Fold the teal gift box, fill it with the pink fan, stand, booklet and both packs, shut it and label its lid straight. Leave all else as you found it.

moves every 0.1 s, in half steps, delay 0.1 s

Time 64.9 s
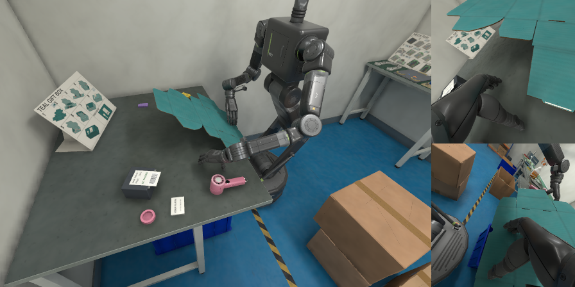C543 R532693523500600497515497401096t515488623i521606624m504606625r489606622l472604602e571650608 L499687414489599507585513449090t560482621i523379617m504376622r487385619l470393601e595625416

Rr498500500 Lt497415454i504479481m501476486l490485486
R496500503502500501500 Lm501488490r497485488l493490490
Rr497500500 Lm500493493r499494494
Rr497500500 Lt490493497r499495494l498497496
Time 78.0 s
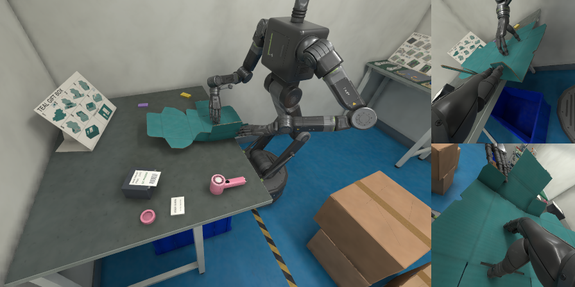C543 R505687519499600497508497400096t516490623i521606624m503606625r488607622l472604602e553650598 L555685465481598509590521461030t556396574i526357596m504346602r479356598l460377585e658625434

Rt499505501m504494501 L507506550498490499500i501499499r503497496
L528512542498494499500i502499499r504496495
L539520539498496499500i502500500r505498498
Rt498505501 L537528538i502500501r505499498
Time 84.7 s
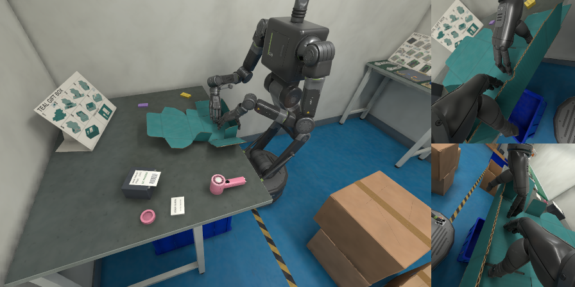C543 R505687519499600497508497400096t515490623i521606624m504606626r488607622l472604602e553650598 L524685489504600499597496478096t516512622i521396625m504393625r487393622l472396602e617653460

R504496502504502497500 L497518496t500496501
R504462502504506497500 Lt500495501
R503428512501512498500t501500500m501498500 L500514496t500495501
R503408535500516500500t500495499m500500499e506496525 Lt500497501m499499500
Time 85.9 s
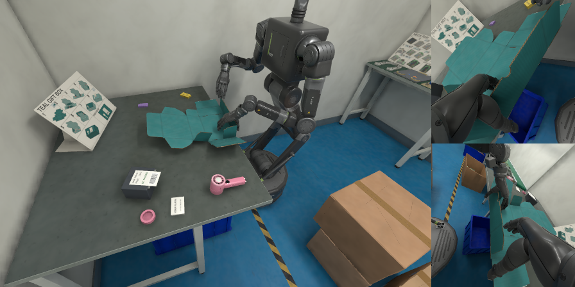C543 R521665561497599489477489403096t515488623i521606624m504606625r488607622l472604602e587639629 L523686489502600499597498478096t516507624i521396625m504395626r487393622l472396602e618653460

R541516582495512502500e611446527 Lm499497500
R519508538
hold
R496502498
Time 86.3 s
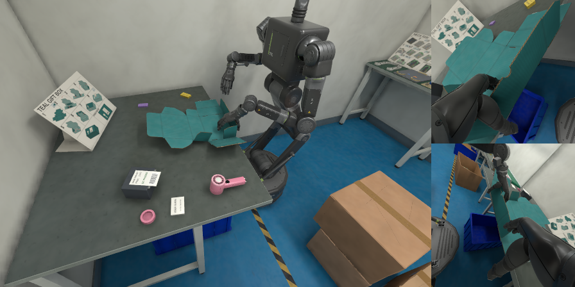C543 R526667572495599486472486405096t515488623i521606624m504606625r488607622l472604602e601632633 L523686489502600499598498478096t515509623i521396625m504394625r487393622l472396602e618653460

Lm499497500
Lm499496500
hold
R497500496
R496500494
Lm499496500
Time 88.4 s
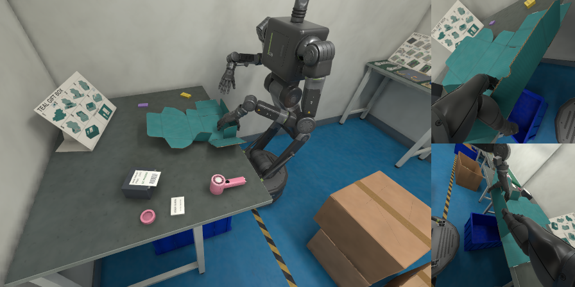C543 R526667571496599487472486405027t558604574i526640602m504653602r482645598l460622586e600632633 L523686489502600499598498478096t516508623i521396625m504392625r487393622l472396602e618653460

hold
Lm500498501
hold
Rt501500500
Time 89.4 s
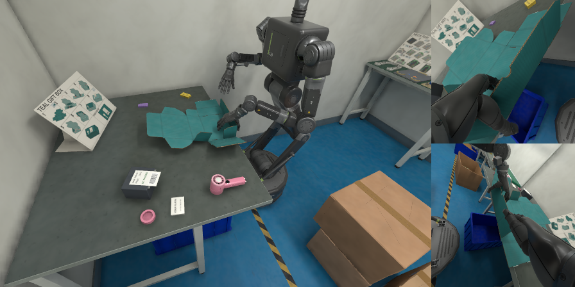C543 R526667571496599487471486405027t554605574i526640602m504653602r482645598l460623585e601632632 L523686489502600499598498478096t516508622i521396625m504392625r487393622l472396602e618653460

R520594494492518503500
R517612493491520505500 Lm500500501
R499596493494516504500t501500500e534516452
R472558493497506501500e488526474
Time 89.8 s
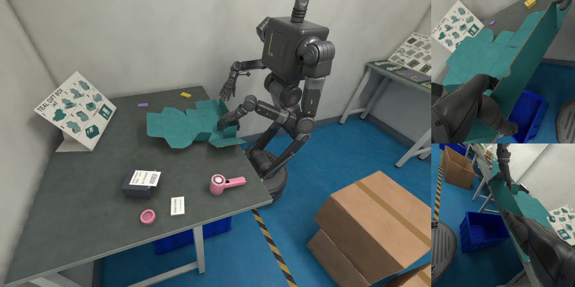C543 R529687570492598482461480410027t556604574i526640602m504653602r482645597l460623585e611634623 L523686489501600499598498478096t515508622i521396625m504392625r487393622l472396602e618653460

R445524494497496501500e451530496
R433502492500486500500e425526513 Lm500501500
R429498490500480500500t498501500e413524516
R434498481500478500500
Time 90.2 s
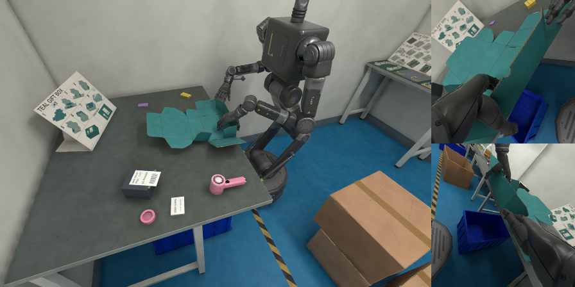C543 R517690569493598480468479408027t557604574i526640602m506653603r483645598l460623585e597640624 L523686489502600499598498478096t515508622i521396625m504393625r487393622l472396602e618653460

R437498474500476500500m499501499
R441498465502474501500t501500500m498501499 Lm500501501
R446498461500474500500
R455500452500472500500m498501499
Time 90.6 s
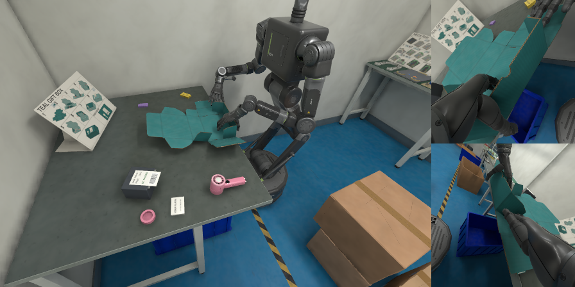C543 R505690563496598479485479403028t557604574i526640602m505653603r482645598l460623585e578643624 L523686489502600499598498478096t515508622i521396625m504393625r487393622l472396602e618653460

R462498444501470498500t499500500 Lm500502501
R478498439500466500500t499500500m499501499 Lt500500501
R495498436500462500500t499500500 Lm500502502
R515500436500456500500
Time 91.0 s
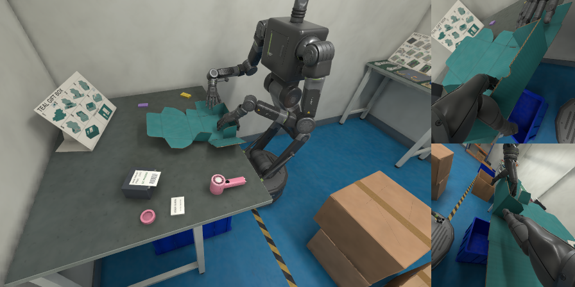C543 R501690551501598479508479403028t556604574i526640602m503653602r482645598l460623585e563645618 L523686489502600499598498478096t515509623i521396625m504393625r487393622l472396602e618653460

R525500443500454500500m501501499 Lt500499500
R507500486500486500500i502503496m501500500e490502489
R478500536500530500500i502504495e533500514
R452500581500554500500i502504494e549494532 Lm499502501
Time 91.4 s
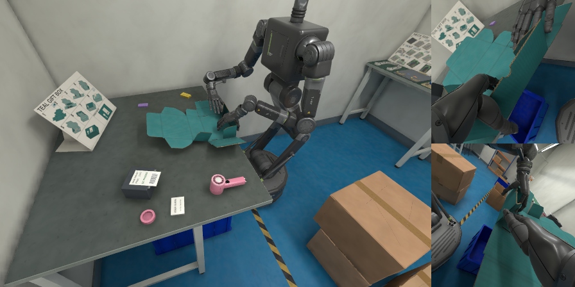C543 R502690548503598479517479404028t555604574i526640601m504654602r482645598l460623585e560645616 L523686489501600499598499478096t515508623i521396625m504393626r487393622l472396602e618653460

R440504602500554500500i501504494
R419512594498546499500
R401522572497538501500i500503496 Lm500503500
R387526546497532501500
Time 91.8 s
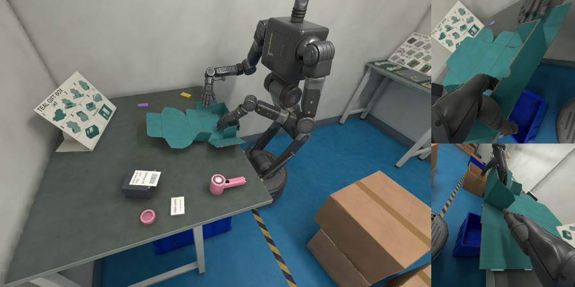C543 R487692566497597478484477404029t555604574i527641600m504654602r482645598l460623585e562644620 L523686489501600499598499478096t515508623i521396625m504393625r487393622l472396602e618653460

R386526521497524501500
R391522496497514501500 Lm500503501
R399518478
R422508458501496503500 Lm500503501
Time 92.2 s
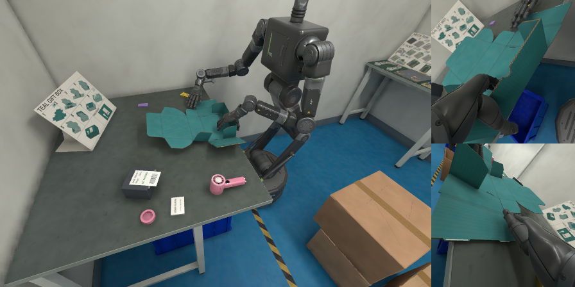C543 R465697568494597476473475407029t555604574i527641600m504654602r482645598l460623585e545643612 L523686489501600499598498478096t515508623i521396625m504393625r487393622l472396602e618653460

R452500444502488501500 Lt501500500m500504501
R480490439502482501500
R497482441502482501500i501502497
R520470454502484501500i504503496
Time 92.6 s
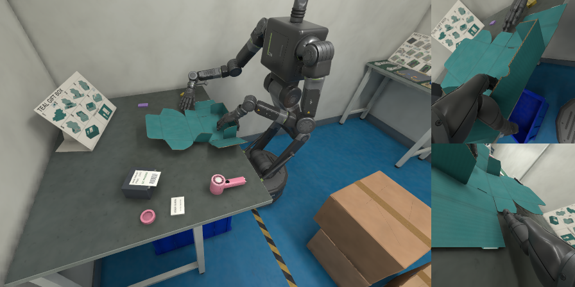C543 R458696558495597476481475405028t555604574i519639602m503654602r482645598l460623585e535640604 L522686489501600499598498478096t516509623i521396625m502394625r487393622l472396602e618653460

R539460465502486501500i506504495 Lt499499500m503503502
R551458471504486502500i510505495m504500500 L504512500
R545456471505488504500i506505493m502500500 Lm503500502
R537462460508486506500i507505493 Lm503501501
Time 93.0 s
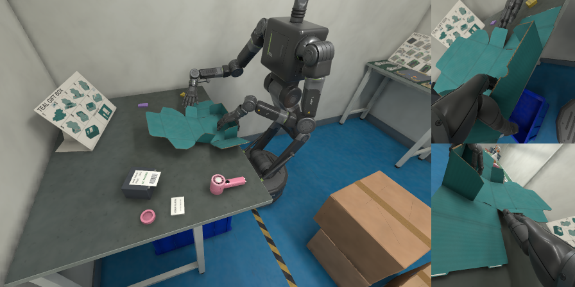C543 R466687552496597477489477403029t555604574i525642599m505653602r482645598l460623585e540642607 L523686489501600499598499479096t516508623i521396625m503395626r487393622l472396602e618653460

R529468449513484511500i506503494 Lm503500501
R519480438518482518500i505503494 Lm504500501
R512492433523482522500i503503493
R501510434525480523500i499501497 Lm504499501
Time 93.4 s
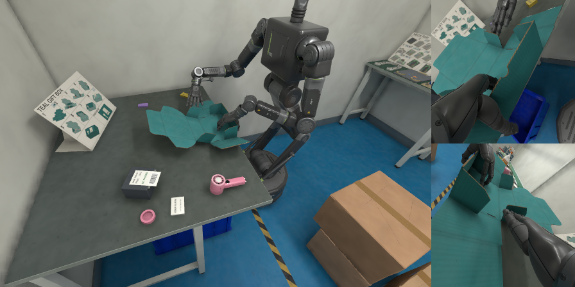C543 R470683541487598488502488401030t555604574i531644596m504653602r482645598l460623585e540643605 L523686489501600498598499479096t516508623i521396625m503395626r487393622l472396602e618653460

R489522444524480520500i497500500
R498506486506494505500i496499502
R517478535486514482500e525506526 Lm503499500
R524454552481532462500
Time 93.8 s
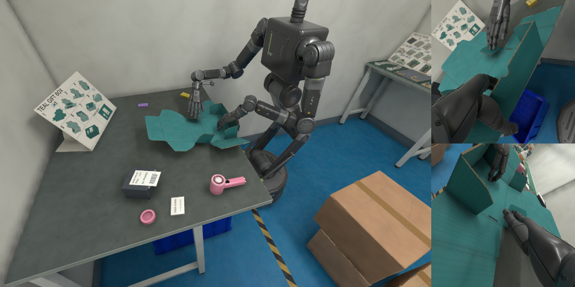C543 R471684538484598492506493400030t555604574i527643597m504654602r482645598l460623585e539643604 L523686488501600499598499479096t516508623i521396625m504395626r487393622l472396602e618653460

R519442529487538449500
R513436506492540443500 Lt499500500m503499500
R509438495494540439500
R504448487495540440500
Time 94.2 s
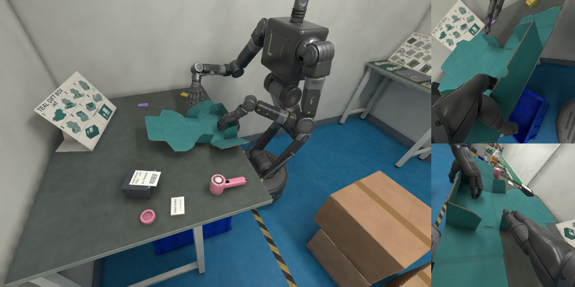C543 R476672541518597484475489404029t555604574i527643597m505653602r482645598l460623585e538642604 L523686489501600499598498479096t515508623i521396625m505393625r487393622l472396602e618653460

R499458479495542440500 Lm502500501
R493472468494544444500 Lm501500501
R490484460491544445500
R489490455491544445500
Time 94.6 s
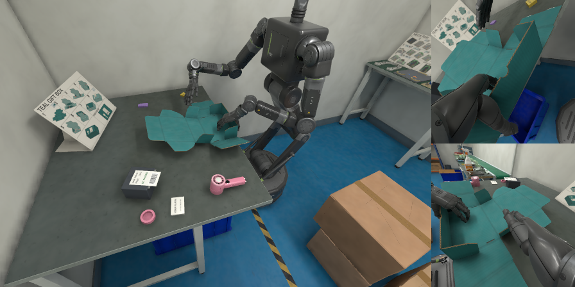C543 R476665535548582470445502416029t555604574i527643597m505653602r482645598l460623585e534642598 L523686489501600499598498479096t515508623i521396625m505393625r487393622l472396602e618653460

R487492454492544447500 Lm501500501
R490496466496532462500
hold
hold
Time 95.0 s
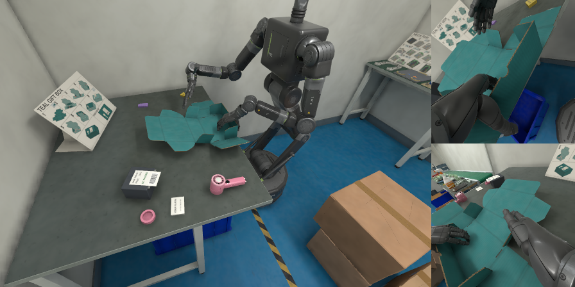C543 R475663528560566455431516430029t555604574i527643597m505653602r482645598l460623585e534642592 L523686489501600499598499479096t515508623i521396625m505394625r487393622l472396602e618653460

R500498500500500500500
Lm501500501
R498500499
Lm500500501
hold
Lt500499501
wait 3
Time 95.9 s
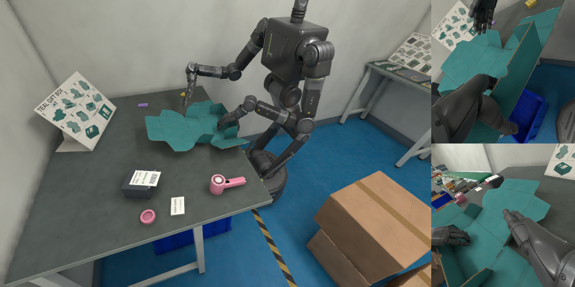C543 R475663528560566455430515430029t555604574i527643597m505653602r482645598l460623585e534642592 L523686489501600499598499478096t515508623i521396625m504394625r487393622l472396602e618653460

hold
Lt501500500
hold
hold
hold
hold
hold
Lt499500500
Lm501500500
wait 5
Lt500499500
Lm501500501
hold
R502500501 L504512500
R510500503 L513512502
R515500505 L520512505
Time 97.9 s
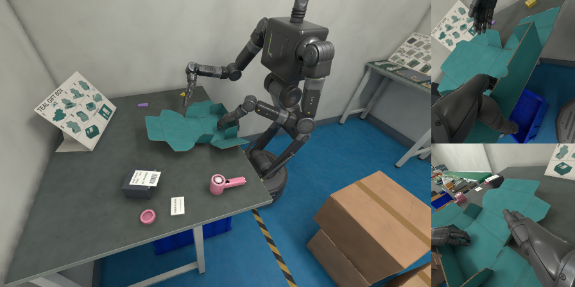C543 R476663528560566455431515430029t555604574i527643597m505653602r482645598l460623585e534643593 L523686489501600499598498478096t516508623i521396625m504393625r487393622l472396602e619653460

R520498505 L525512508
R517498506 L523510507m502505502
R512500503 L516510503m502508502
Lm502509502
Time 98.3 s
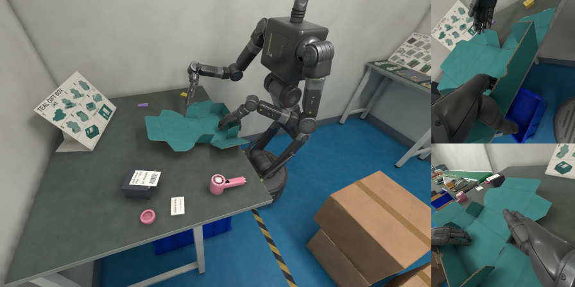C543 R479663529560566455430516430029t555604574i527643597m505653602r482645598l460623585e537644595 L526687490502600499598498478096t516508623i521396625m503387624r487393622l472396602e622652460

Lm502511502
Lm502512503
Lt499500500m502513503
Lm501513503
Rl502496505 Lm501513502
Rl502497504 Lm501514502
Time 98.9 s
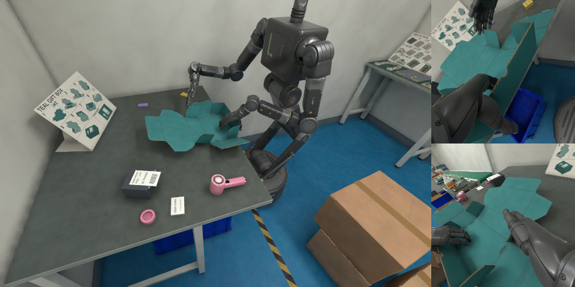C543 R479663529560566455431516430029t555604574i527643597m505653602r482645598l460623585e537644595 L526686490501600499598499478096t515508623i521396625m504390625r487393622l472396602e622652460

Rl502497504
Rl502496505 Lt500499500m501513502
hold
hold
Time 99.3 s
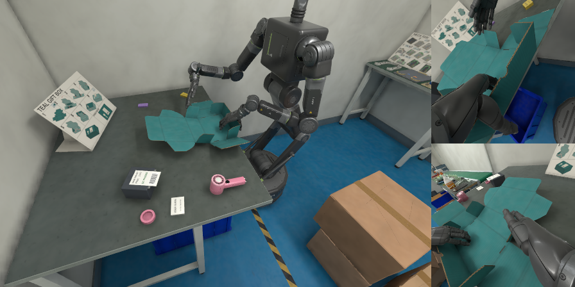C543 R479663529560566455431516430029t555604574i527643597m505653602r482645598l463618591e537644595 L526686490501600499598499478096t515508623i521396625m505393625r487393622l472396602e622652460

Rl500499501 Lt501500500m500512502
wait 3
L508512497
L501510494499496493500
L485504484499488493500
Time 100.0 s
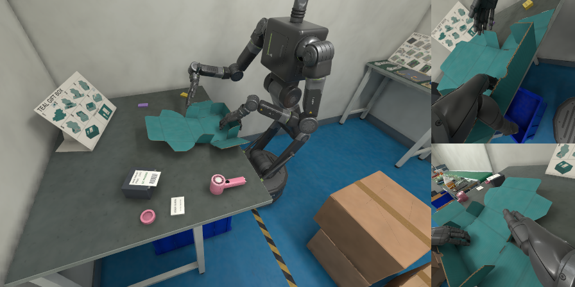C543 R479663529560566455431516430029t555604574i527643597m505653602r482645598l463616593e537644595 L526686490501600499598499478096t516508623i521396625m504394625r487393622l472396602e621653461

R494506490500498500500 L476504480499484493500
R476522475500496500500 L482510482m498506501
R464536460501492498500 L495516491m498501501
R459542456501490498500 Lm498497500
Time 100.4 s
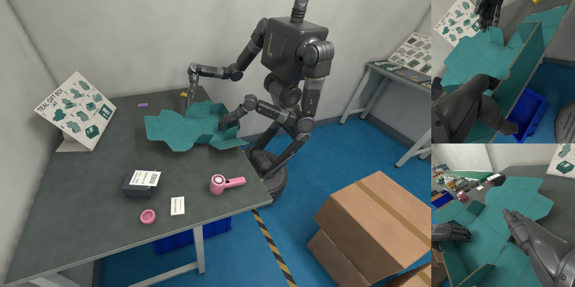C543 R477666527561566456432515428029t555604574i527643597m505653602r482645598l463616593e533642591 L523686489502600499599498485094t516508623i521396625m506404626r487393622l472396602e619653462

R473536465500490500500 Lt499499500m497495500
R502524487500492504500 Lm497493500
R527512509498488513500 L501514494m497491500
R535504524498480523500 Lm497490500
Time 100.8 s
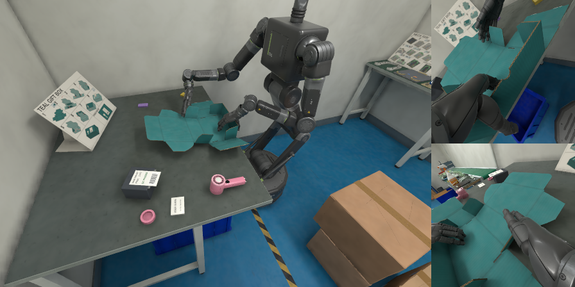C543 R474672522564566461437515424029t555604574i527643597m505653602r482645598l463616593e531641588 L523686488502600499599498485094t516508623i521396625m505403626r487393622l472396602e619653462

R532502526496474531500 Lm497489500
R528504525497470534500 Lm497488500
R526510524496470536500 L498514495501498494500m498488499
R525514521495472538500 Lm498489499
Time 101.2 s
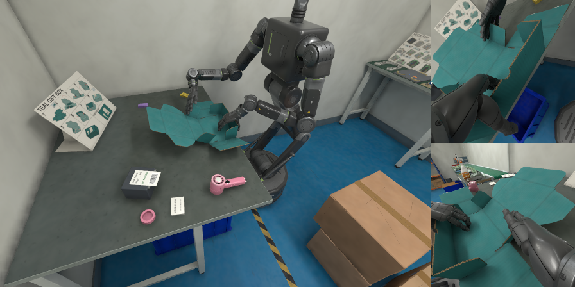C543 R480673527553579469451499413029t555604574i527643597m505653602r482647595l463616593e536643594 L523686488502600499599498485096t516508623i521396625m503397626r487393622l472396602e619653462

R528518520493474539500e538516523 Lm499491499
R529522518492474540500
R530526517490476540500 Lm500497500
R533532514489478537500 Lm501498500
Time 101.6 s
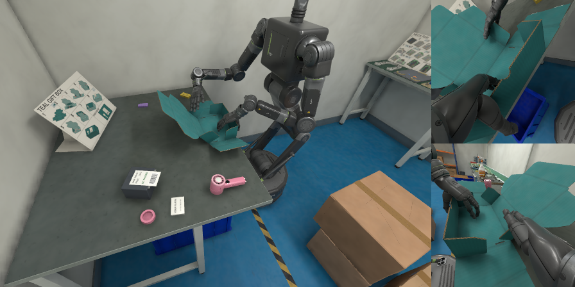C543 R485676532533590472470482407029t555604574i527643597m505653602r481648593l463616593e544646599 L523686488502600499599498486096t515508623i521396625m502389625r487393622l472396602e619653462

R537534511486484529500 Lm501499500
R536532508488490516500 Lm501500500
R533526505488496501500 Lm501501500
R530520501491498491500 Lm502502501
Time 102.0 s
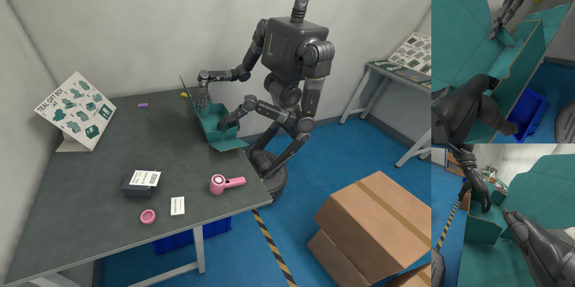C543 R491681534519592464483467407029t555604574i527643597m505653602r482649592l463616593e554649603 L523686488502600499599498486096t515508623i521396625m503389625r487393622l472396602e619653463

R530518501494500486500 Lm502503501
R531518500494502484500 Lm502503501
R527518500494502488500l501503497 Lm502504501
R512518499498498499500l502504496
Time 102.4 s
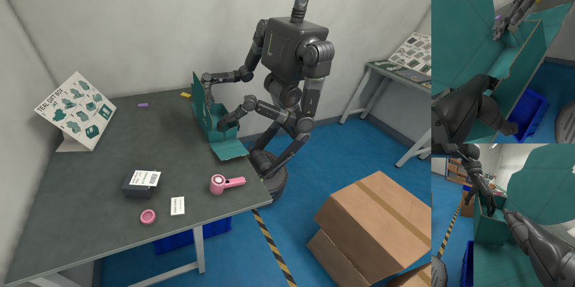C543 R497683534524587458480462410029t555604574i527643597m505653602r483649591l462617593e559650603 L523686488502600499599498486096t515508623i521396625m504390625r487393622l472396602e619653463

R496518498502496505500l503504496 Lm501504501
R490518497505496509500l504504496 Lm501505501
R489518495504498511500 Lt500500501m501506502
R487518494506498512500 Lt501500500m502507502
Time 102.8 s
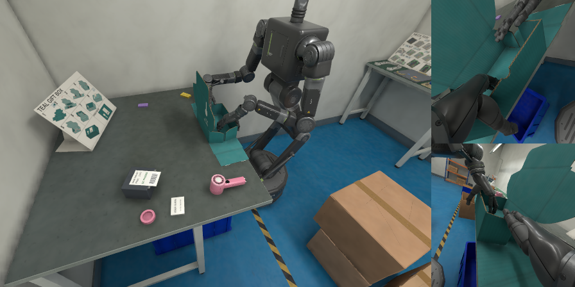C543 R496685534519588457483459410029t555604574i527643597m505653602r485651589l465618592e559650603 L523686488502600499599498486096t515508623i521396625m504390624r487393622l472396602e618653462

R489516495505498509500l499503496
R493516497505498503500l496503496 Lm502508502
Rl494503496 Lt499503500
Rl493503497 Lt499504500m501509502
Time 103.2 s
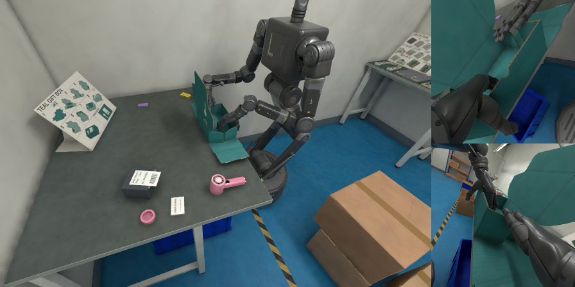C543 R494686534513589456487458410029t556604573i527643597m505653602r485651589l464618591e559650602 L523686488502600499599498486096t516508623i521396625m504391625r487393622l472396602e618653462

Rl496502497 Lt499504500
Lm501509502
Lm501510502
hold
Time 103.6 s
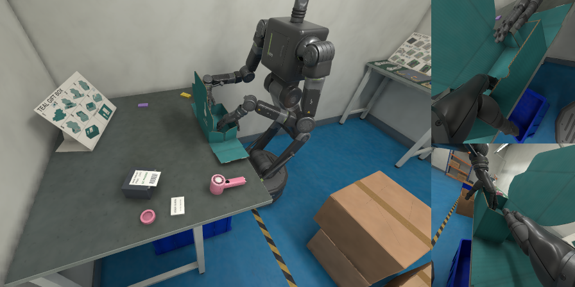C543 R494686534513589456488458410029t556604573i527643597m505653602r485651589l458620589e559650602 L523686488502600500599498486096t515512623i521396625m504392625r487393622l472396602e618653462

hold
Lm501511502
hold
Lt500499500m501512502
hold
L505512498
Lm500512502
hold
Lt500501500
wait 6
Lt500499500
hold
hold
hold
Lt500501500
L504508497
R498514499 L504474497499504493500
